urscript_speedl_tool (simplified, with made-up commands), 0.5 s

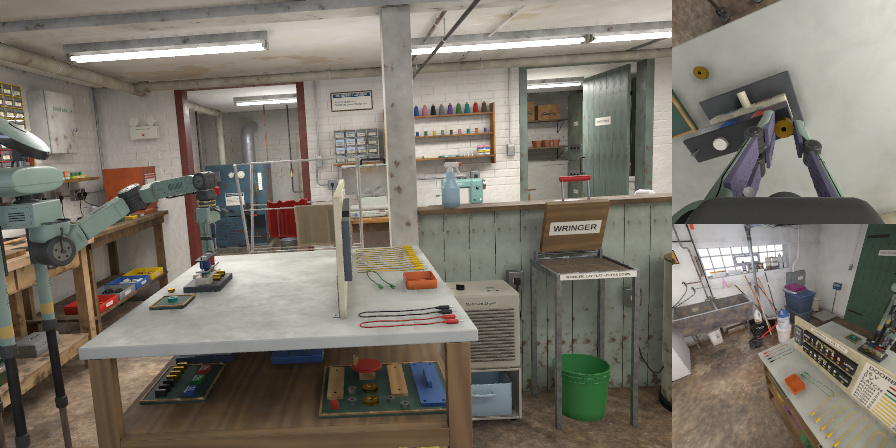R -493 318 1952, 0 100 0, 35 0 94, 23. Base. Camera 1316, -1 13 99, 100 6 0

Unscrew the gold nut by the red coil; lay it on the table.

speedl(in_tool([-0.001, 0.000, 0.000, 0.01, 0.00, -2.02]), a=5)
rq_move(215)
set_base([0.000, 0.000, 0.000])
